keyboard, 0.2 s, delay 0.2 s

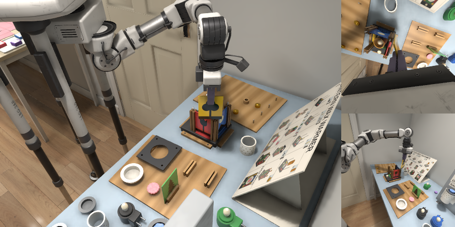R 82 517 632, 0 100 0, -9 0 -100, 2. Base. Camera 754, -6 66 75, 100 8 0

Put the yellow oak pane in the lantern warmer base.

> d10 r4 w31 e8 x2
